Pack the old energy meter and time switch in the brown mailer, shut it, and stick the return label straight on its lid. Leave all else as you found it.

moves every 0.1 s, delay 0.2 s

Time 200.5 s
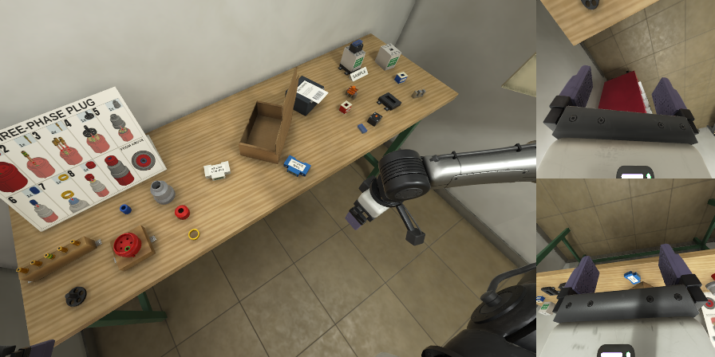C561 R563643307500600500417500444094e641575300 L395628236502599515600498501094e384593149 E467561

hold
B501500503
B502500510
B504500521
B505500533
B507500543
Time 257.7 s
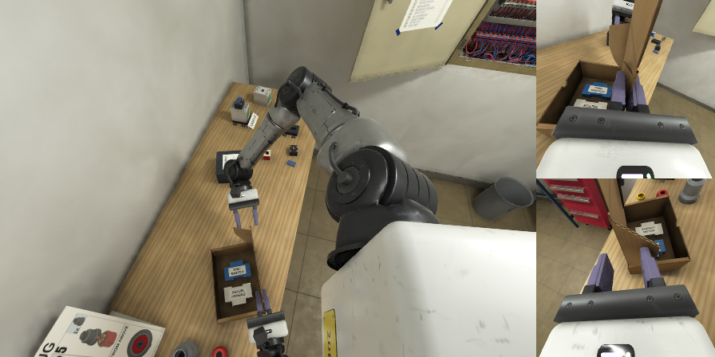C558 R480684317519542411402500479043e518600375 L491683275478503598598500522006e506660151 E415557

R507498479
R509498484
R510498491
R510499496
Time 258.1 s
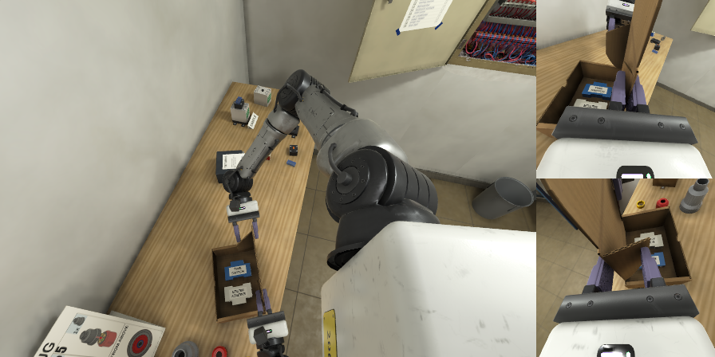C558 R482684308519542411402500479044e518601375 L492683275479503598598500521006e505660151 E415557

R507500499
hold
hold
R500500500500499500465
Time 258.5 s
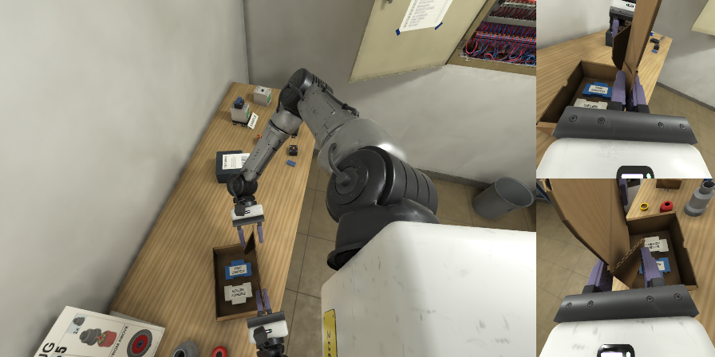C558 R485684307519542411402500479035e519601375 L492683275479503598598500521006e505660151 E415557

hold
hold
hold
hold
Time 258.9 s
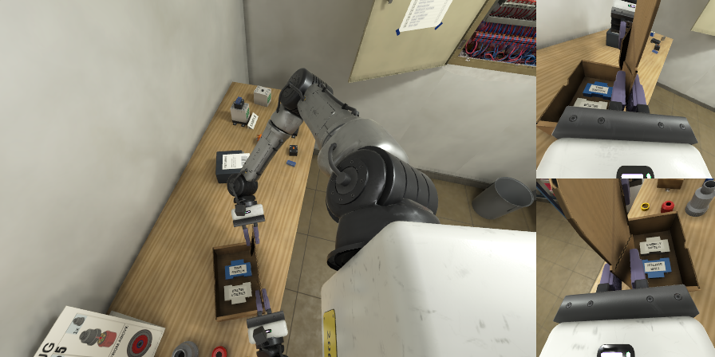C558 R485684307520542411402500478008e519601375 L491683275478503597598500522006e506660151 E415557

hold
hold
hold
hold
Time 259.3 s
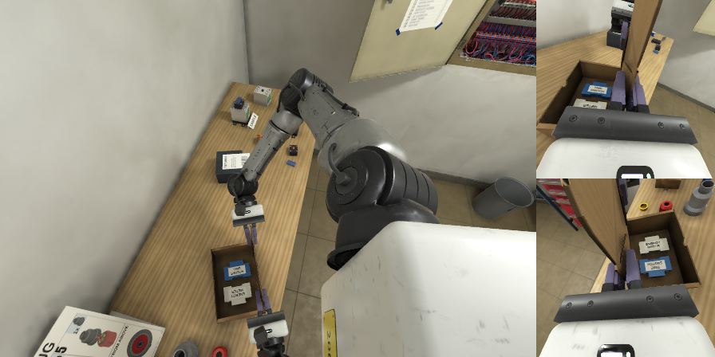C558 R485684307518542411402500480007e520601375 L492683275478503597598500522006e506660151 E415557

R496500499501498494500e491500499 L495501499501501494500
R491501498502498488500e484505496 L490501498503501488500
R488502497503498485500e482506495 L486502497503501485500
R489502497503498485500 L487503497503501485500
R490503497503498486500 L488503498503501486500
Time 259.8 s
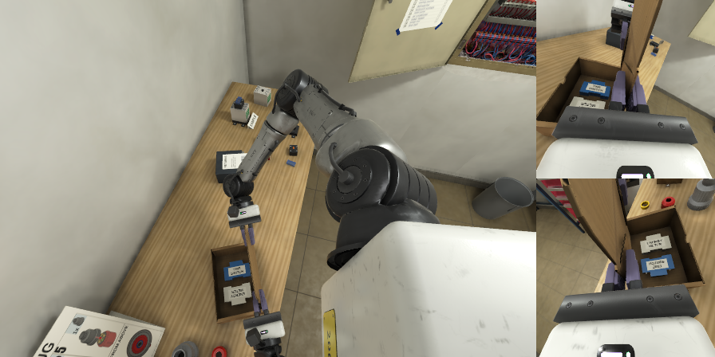C558 R481684306524541412403514480007e515602374 L488683274478503598597486522006e501659150 E415557

R489504497503498486500 L488504498503501486500
R489504497503498485500 L488505498503501485500
R490505497503498485500 L488506497503501485500
R490506497503498486500 L489506498503501486500
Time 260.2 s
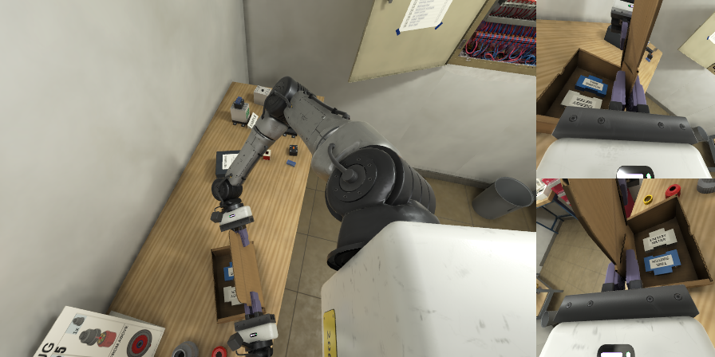C558 R477685305533539414408535481007e508605371 L484684273479503598591465521006e492656151 E415557

R491506497503498486500 L489507498503501486500
R491507497503498486500 L489507498503501486500
R491507497502499486500 L489508498503501486500
R492508497502499486500 L490508498503501486500
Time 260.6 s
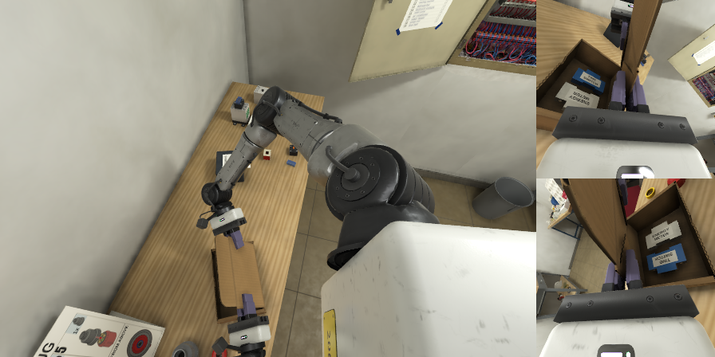C558 R472687304541535416418555483007e501609367 L479687272479503598582446519006e485654152 E415557

R492508497502498486500 L490509498503501486500
R493508498502498487500 L491508498503501487500
R495506498501498490500 L493507498502501490516
R498504499500499495500 L496504499501501495500
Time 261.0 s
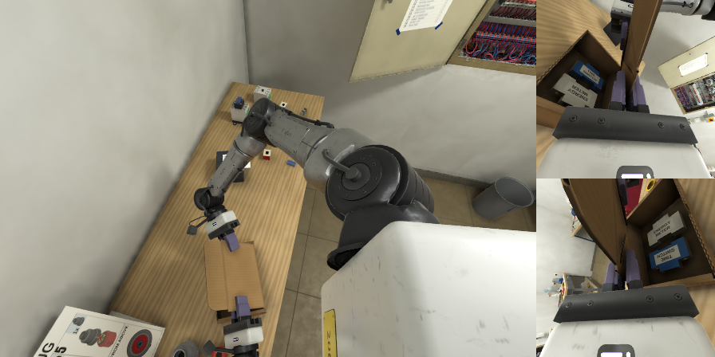C558 R469691304548530417431571486007e495614362 L475690272480502598569429516006e478651154 E415557

hold
hold
R501501499499499500500
hold
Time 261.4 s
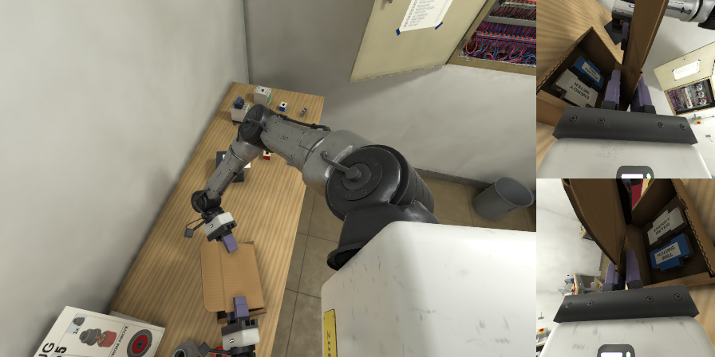C558 R468691304549528418434574486007e494615360 L474691271481503598566426515022e477650154 E415557

L501500498
L503499487
L505499474501499499540
L505498466501497496540
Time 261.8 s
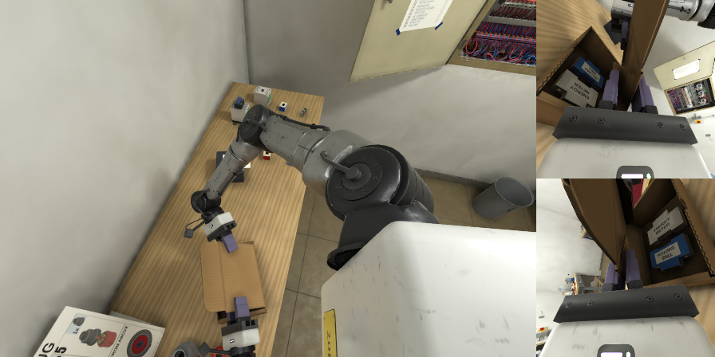C558 R468691304550528418435574486007e493615360 L475691270481502598566426514023e477650153 E415557

L505495468503495492540
R500500500499500500500 L503491475505491485540
L502488482506488480540
L502487488507487477540
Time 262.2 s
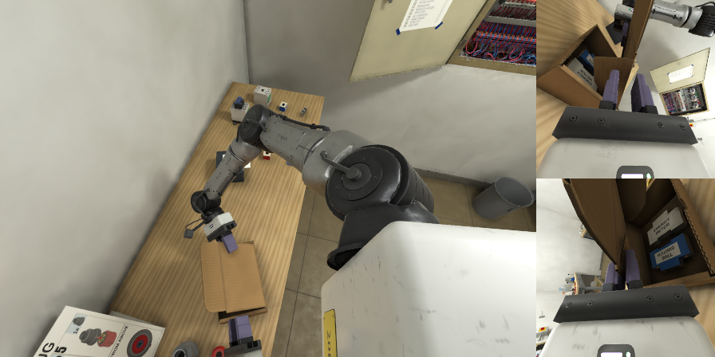C558 R468691303550528418435575486007e493615360 L477689257474501597555418516031e481649141 E415557

L501486492507486476540
L501486496506486475540
L502487499506487475534
L502487502505487475500
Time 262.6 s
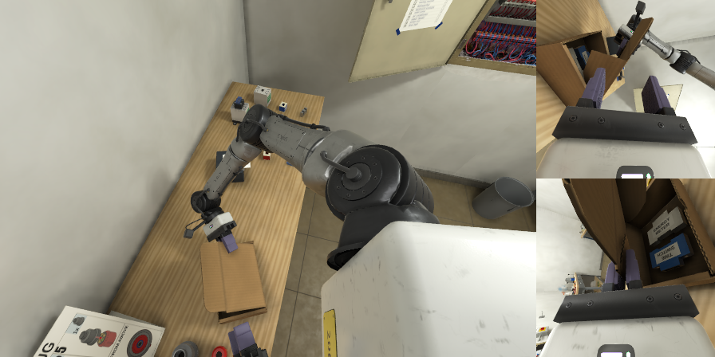C558 R468691303550528418435574486007e493615360 L477683253456504590521403515067e492651135 E415557

L502487505504487476500e519508505
L502487509504486476500e514508511
L501488512503486475500
L502488517502486475500
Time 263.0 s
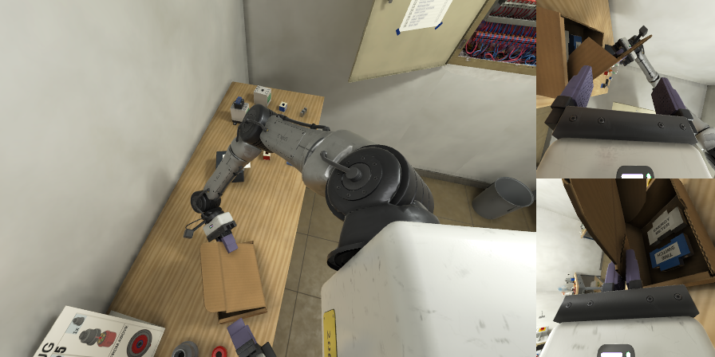C558 R468691303550528418435574486007e493615360 L478678255443516581483402508092e500654137 E415557

L501490520501486475500
L500492523500485475500
L498494525498485476500e508511544
L496497528496484477500e508510551
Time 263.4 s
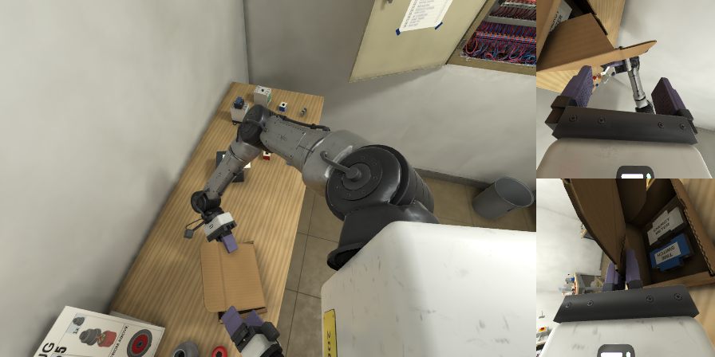C558 R468691303550528418435574486007e493615360 L478673264437540567445417497092e505659149 E415557

L493502530494483478500
L490508529493483480500
L486513524494484484500
L484515513496489490500
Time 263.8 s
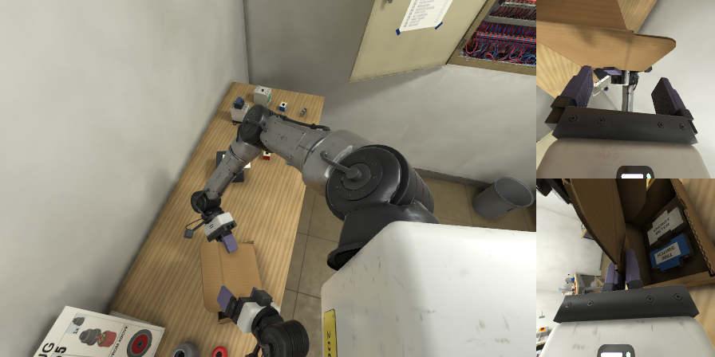C558 R468691303550528418435574486007e493615360 L475675276439563548424437487092e509662171 E415557

L485516503498494495497
L486516498
L488515498500500498492
L491512498501500495500
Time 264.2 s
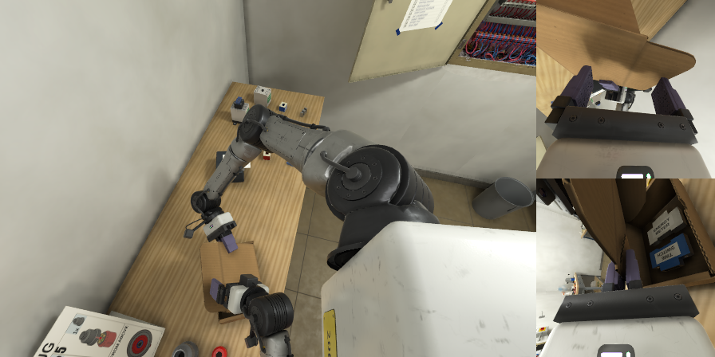C558 R468691303550529418435575486007e493615360 L469681278440569541421442482088e509662179 E415557

L495511498501500491493
L497509498502500489500
L498509498502500488492
L499509499502500488500
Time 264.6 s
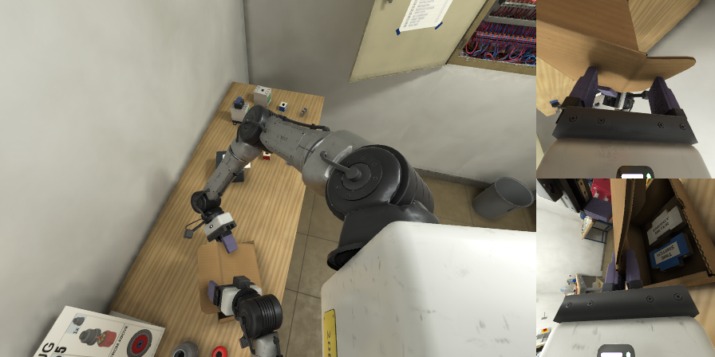C558 R468692303549529418436576488007e493615360 L467684278449574543414452481075e508662179 E415557

L500510499502500488490
L501510499502500488500
L501510499502500489489
L503510499502500488500
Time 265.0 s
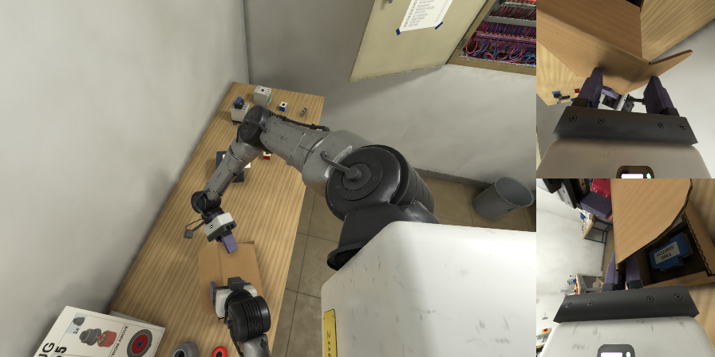C558 R468692303549529418436576488007e493615360 L467685278462580546408468480061e507662178 E415557

L503510499502500488490
L505510500501500489500
L506509500501500490489
L505509500501500493500
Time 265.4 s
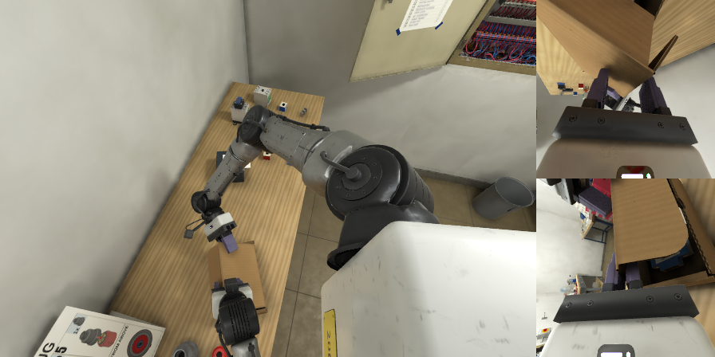C557 R470692304549529418435575488007e496615360 L470687279475583549403483480045e507662179 E415557

L503508499
hold
hold
hold
R499501499499499497500 L500510499500500495500
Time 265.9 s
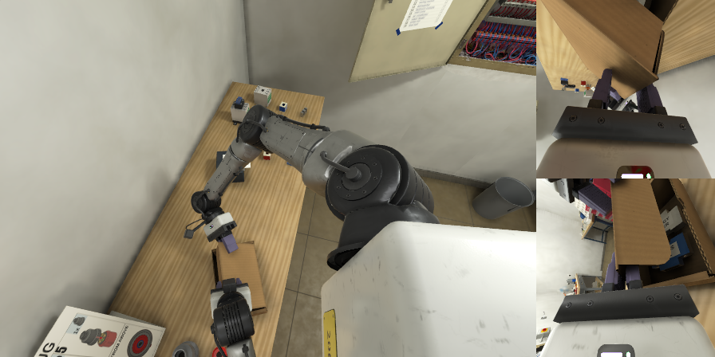C557 R470692304549529418435575488007e496615360 L471687279479584550403487480040e507662179 E415557

R497504499500499493500 L497514498501500491500
R495506498500499491500 L496516497501500490500
R495506498500499491500 L496515498501500490500
R496506498501500491500e488508487 L497515498501500489500
